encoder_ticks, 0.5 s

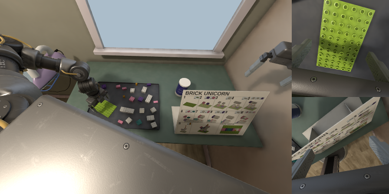R joints 131 30 -127 96 -72 33 150, 543 -287 387, 0 0 -100, 0 -100 0, 110. L joints 84 70 -125 124 -56 -23 41, 308 431 51, -1 0 -100, 99 -11 -1, 110. Torso joints 761. Head 23 58. Camera 114 27 692, 48 20 -85, 39 -92 0
3534,2386,603,3143,1229,2421,3758,110,3007,2849,622,3462,1413,1786,2513,110,761,2309,2712

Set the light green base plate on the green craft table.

3534,2385,603,3143,1229,2421,3758,110,2986,2847,621,3445,1438,1775,2492,110,761,2308,2712
